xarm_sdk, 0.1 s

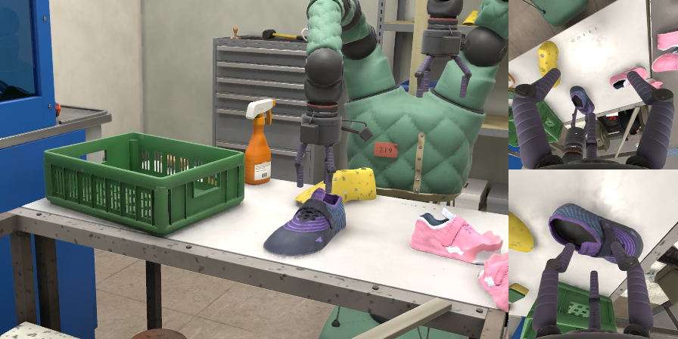R 707 -90 112, 0 0 -100, 65 76 0, 63. L 483 109 285, 0 0 -100, 0 100 0, 102. Camera 1960 264 488, -90 -36 -26, -38 93 2
right.set_servo_cartesian([706.8, -89.6, 112.5, -179.9, -0.2, 139.1])
right.set_gripper_position(524)
left.set_servo_cartesian([483.0, 109.2, 284.8, 180.0, -0.1, 180.0])
left.set_gripper_position(850)

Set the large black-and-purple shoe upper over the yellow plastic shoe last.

right.set_servo_cartesian([706.4, -89.3, 91.0, -180.1, 0.1, 139.4])
left.set_servo_cartesian([483.0, 109.0, 284.8, 180.0, -0.1, 180.0])
